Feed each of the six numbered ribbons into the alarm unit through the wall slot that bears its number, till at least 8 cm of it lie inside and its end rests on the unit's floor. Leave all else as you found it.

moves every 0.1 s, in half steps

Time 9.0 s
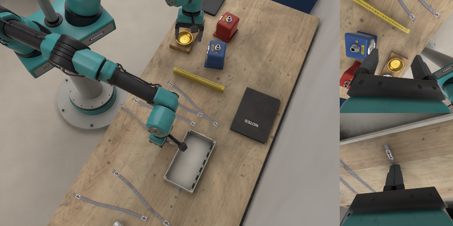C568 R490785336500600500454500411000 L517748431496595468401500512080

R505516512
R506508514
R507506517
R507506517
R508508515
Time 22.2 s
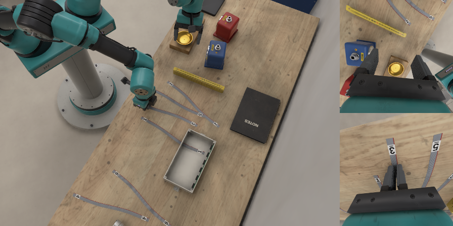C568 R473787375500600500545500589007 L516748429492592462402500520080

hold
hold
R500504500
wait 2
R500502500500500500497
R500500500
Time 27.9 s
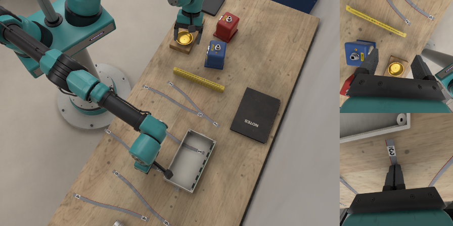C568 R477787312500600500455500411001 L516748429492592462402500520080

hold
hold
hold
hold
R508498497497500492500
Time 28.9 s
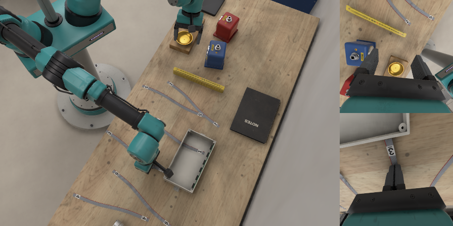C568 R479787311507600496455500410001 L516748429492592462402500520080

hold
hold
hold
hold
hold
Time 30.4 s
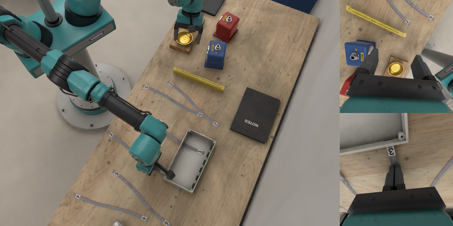C568 R480787310507600496455500411001 L516748429492592462402500520080

R534496485492500480500
R525498490494500486500
R511498496496500494508
hold
hold
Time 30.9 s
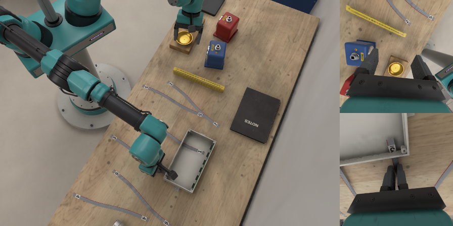C568 R485786308517598491455500410009 L516748429492592462402500520080

hold
R498500499500500500511
R492494503
R479490510502500501514
R467488517504500506500
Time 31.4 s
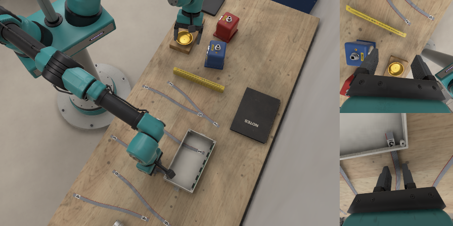C568 R482785309516598492455500410031 L516748429492592462402500520080

R455492523505500512500
R452494525506500514500
R455494523507500512500
R470496516505500509500
R479498510504500506500
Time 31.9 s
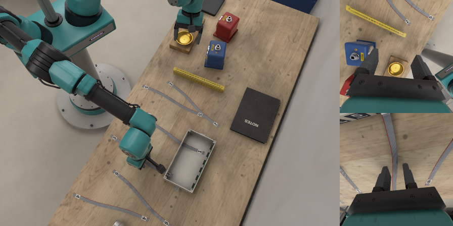C568 R472783315506600497455500411031 L516748429492592462402500520080

hold
R497500501501500503500
hold
hold
R502502501500506500483
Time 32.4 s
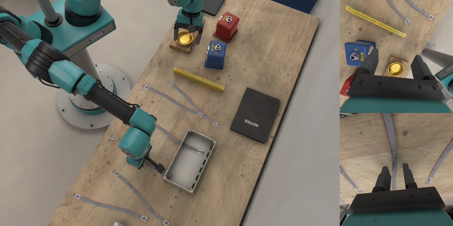C568 R471783316504600498455500411031 L516748429492592462402500520080

R502504501501512503500
R501506503503516504500
R500508504503520504500
R501506503503522504500
R504506502503518504500
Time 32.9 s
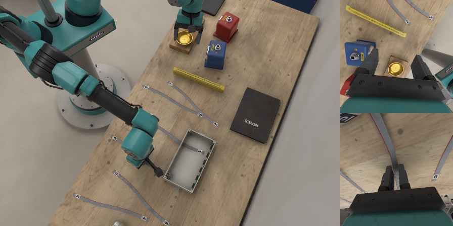C568 R471785316501600500440501420014 L516748429492592462402500520080

R501508503501512503500
R501508503499508502494
R500510500
R500512500
hold
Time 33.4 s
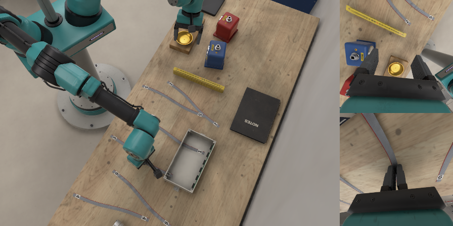C568 R471788317500600500436500423007 L516748429492592462402500520080

R500502500
hold
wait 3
R500502500502500501497
hold
R500502500500500500500
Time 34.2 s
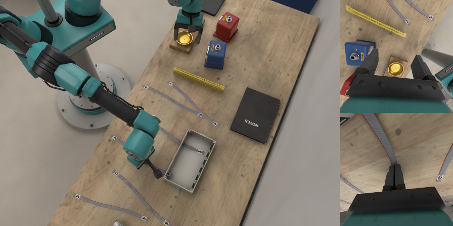C568 R471787317500600500436500423001 L516748429492592462402500520080

hold
R503500499
R506498496499498497500
R515496492495496496500
R522494486493496492500
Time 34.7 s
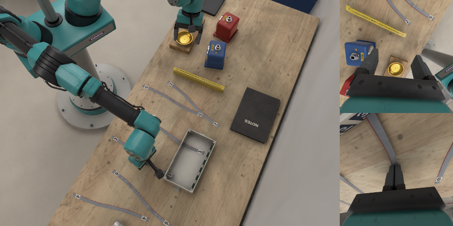C568 R474787315502600498438500422001 L516748429492592462402500520080

R529496485492494489500
R530498484492494489500
R530498484492494489500
R530498484493494488500
R530500484493494488500
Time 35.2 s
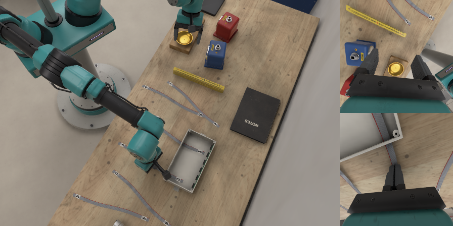C568 R482786311513599491442500418001 L516748429492592462402500520080

R531500482492494489500
R526498484492496489500
R518500491495498493500
R509498495497498496500
hold
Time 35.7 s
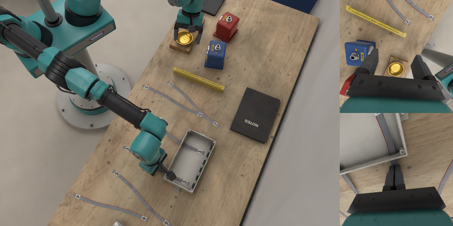C568 R487786308520597487445500417001 L516748429492592462402500520080

R501500498
hold
hold
hold
R500500500500500500515 L505500509
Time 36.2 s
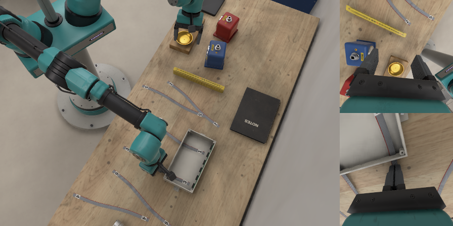C568 R487786308520597487445500417001 L516748429492592462402500520080

R500498500 L512500521497502501500
R499486502 L524500541
R496470503500500500538 L534500557497502501500
R492444507 L535498560
R488422512500494500500 L532500553500504500500
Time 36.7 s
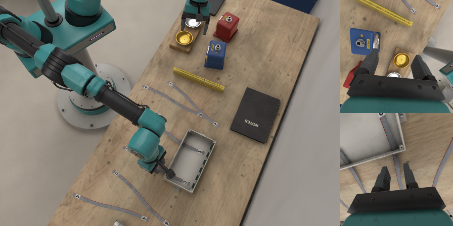C568 R486777309520597487445500416038 L524748442491591460402500522080

R488406530502474501500 L521500539
R489412550503452504500 L512500521
R491432564502432505500 L506500510500500500500
R492458574502418505500 L503500504
R495476578502412505500
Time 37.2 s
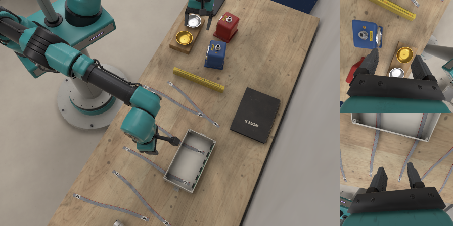C568 R483759325520598500500500400050 L526748446491591460403500523080

R496482576501412507500
R498488577499410506500
R499492575497412505500
R498496577497410505500
R498498577496410505500
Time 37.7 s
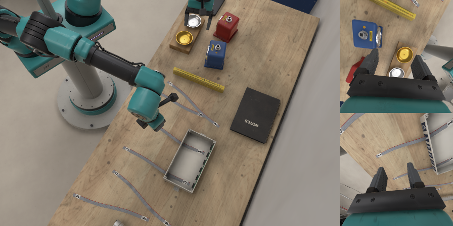C568 R483756346509599510576500435050 L526748446491591461403500523080

R499500575496412505500
R499500575494412504500
R499500575495410502500
R499502575496412500500
R499506575494412499500
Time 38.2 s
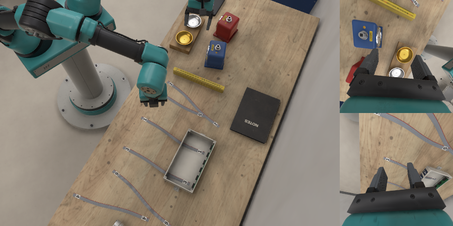C568 R483757367499600507599500515050 L526748446491591461403500523080

R499506575495412497500
R499510575495412497500
R499516575495412496500
R500532573495416496500
R499550566497422496500
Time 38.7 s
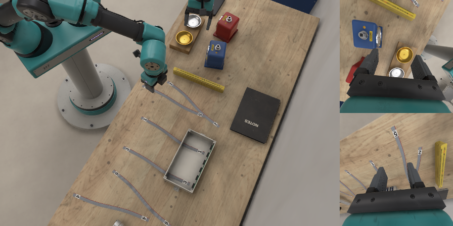C568 R483763388499600500556500583050 L526748446491591461403500523080

R499562542499450497500
R498568517501478498500
R500552504
R499530502
R500514500
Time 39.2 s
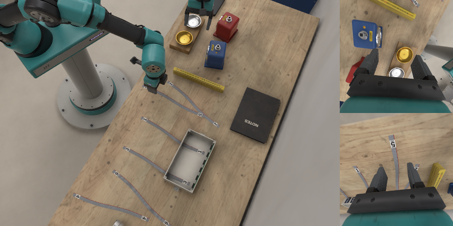C568 R483776392500600500541500591050 L526748446491591461403500523080

hold
hold
hold
R500512500500502500465
R500528500500506500500
R498538499500506500500
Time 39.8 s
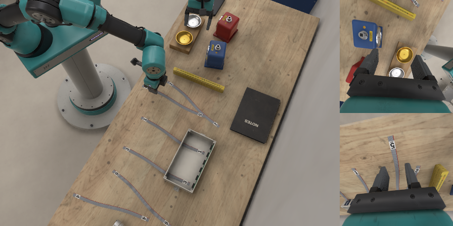C568 R483779392500600500543500590036 L526748446491591461403500523080

R497540501500504500500
R499532502
R500520500498500499491
R500514500
R500514500
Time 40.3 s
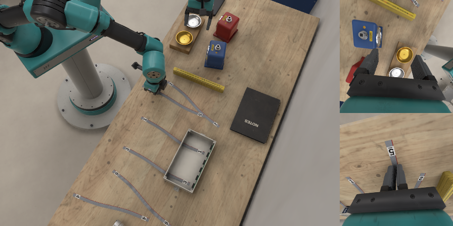C568 R483787392500600500544500590007 L526748446491591461403500523080

R500510500
hold
hold
R500502500502500501497
hold
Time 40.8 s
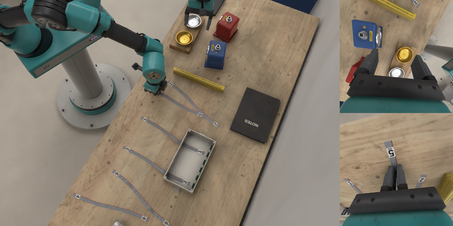C568 R483788392500600500545500590004 L526748446491591461403500523080

hold
R501500503
R501496503
R500486500500500500497
R501466498
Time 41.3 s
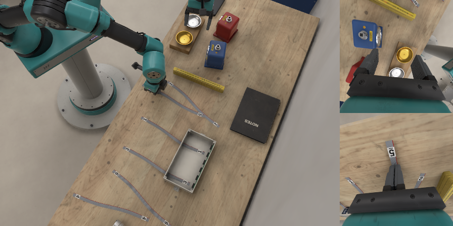C568 R483785392500600500545500590001 L526748446491591461403500523080

R502442501
R500418500500502500500
R501394498500506500500
R501380498500512500500
R500378500500516500500
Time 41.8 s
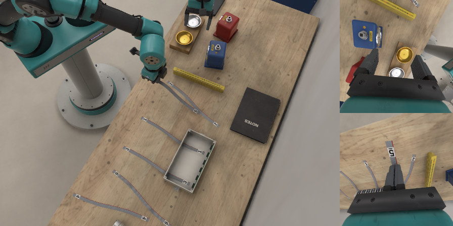C568 R483759392500600500550500586001 L526748446491591461403500523080

R499380497500526500500
R497384492499538502500
R493400479499554502500
R486424464500572500500
R480448450500584500500
